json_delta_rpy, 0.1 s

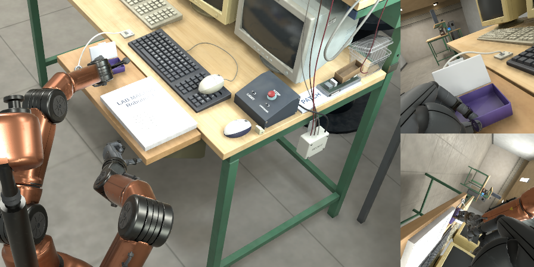R 382 219 112, 88 24 -42, -24 97 5, 54, tips 13 -6 104, 13 85 105, 5 37 62, -8 34 55. L 579 654 20, 52 13 -84, 2 -99 -15, 0, tips 13 -34 104, 14 -45 105, 6 -36 54, -8 -34 49. Camera -230 -808 1399, 46 54 -71, 80 -59 8

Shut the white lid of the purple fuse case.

{"left": {"position": {"x": 0.0, "y": -0.6, "z": 0.0}, "rotation": {"roll": 0.0, "pitch": 0.0, "yaw": -0.2}}}
